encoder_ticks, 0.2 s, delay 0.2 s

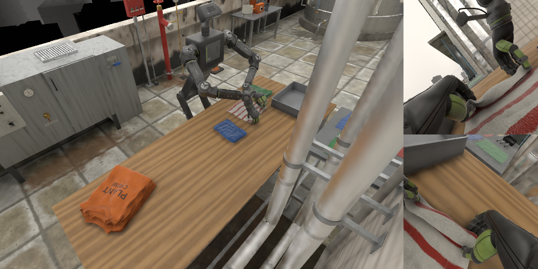R joints 61 20 -71 63 56 -62 36, 590 -86 23, -28 10 -95, 95 15 -26, 40, tips 15 19 124, 21 74 125, 4 74 125, -12 75 122, -27 76 110. L joints 50 32 -97 91 -43 -58 113, 566 76 39, 69 -13 -72, -70 14 -70, 5, tips 11 -38 123, 21 -55 125, 4 -60 126, -13 -53 122, -29 -54 109. Torso joints 461. Base. Camera 1288 -1254 1113, -54 49 -68, 70 71 -4
2738,2274,1238,2763,2686,1346,2461,40,15,19,124,21,74,125,4,74,125,-12,75,122,-27,76,110,2619,2414,950,3087,1563,1391,3336,5,11,-38,123,21,-55,125,4,-60,126,-13,-53,122,-29,-54,109,461,0,0,2048

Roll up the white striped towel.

2738,2274,1238,2763,2686,1346,2461,40,15,19,124,22,74,125,4,74,125,-12,75,122,-27,77,110,2619,2414,950,3087,1563,1391,3336,21,15,-29,124,21,-66,125,4,-63,125,-12,-64,121,-27,-66,109,461,0,0,2048
